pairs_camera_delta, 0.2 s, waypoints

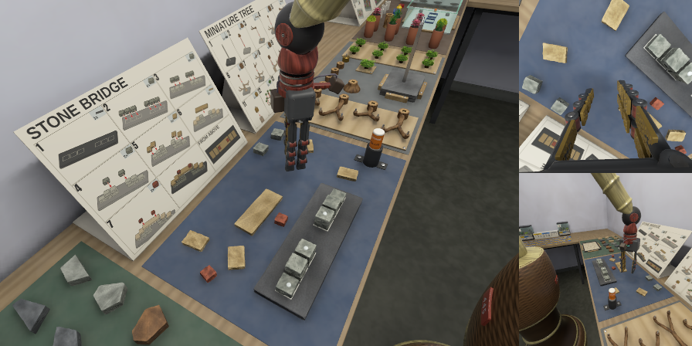R 74 -42 713, 3 72 70, 20 68 -71, 43. Base. Camera 545, -4 -72 -70

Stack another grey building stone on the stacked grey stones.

position x=-56 y=-41 z=+66 rotation rx=+1.5 ry=+21.5 rz=+21.3 | base forward=+0 left=-1 turn_left=+0.0
